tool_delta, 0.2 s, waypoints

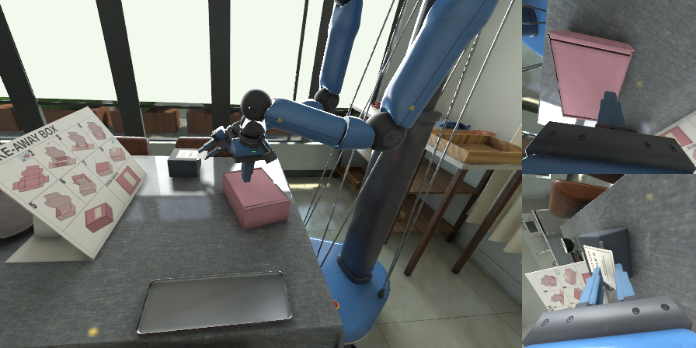R -203 405 887, -80 59 -8, 59 81 5, 24. L -21 349 618, -8 98 19, -92 0 -40, 0. Base. Camera 489, 3 48 88, 100 -7 0

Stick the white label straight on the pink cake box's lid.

R501490499500500500476 L500499499 B500500500
